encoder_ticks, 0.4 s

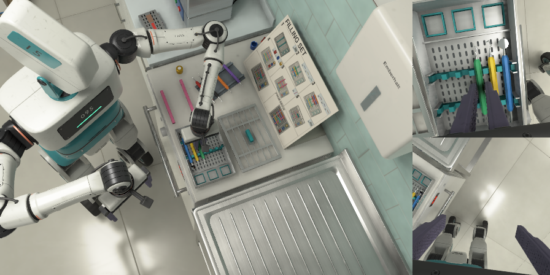R joints 128 24 -99 87 -56 98 -117, 430 -92 345, 0 0 -100, 0 -100 0, 128. L joints 76 60 -89 119 79 -83 32, 385 256 34, 0 0 -100, -45 -89 0, 15. Torso joints 399. Base. Camera 746 -164 1576, -22 28 -93, 73 68 3
3503,2318,917,3042,1413,3164,718,128,2912,2735,1032,3397,2942,1101,2411,15,399,0,0,2048

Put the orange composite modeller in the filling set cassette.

3504,2318,917,3042,1413,3164,719,128,2941,2828,1068,3450,2991,1065,2389,15,399,0,0,2048
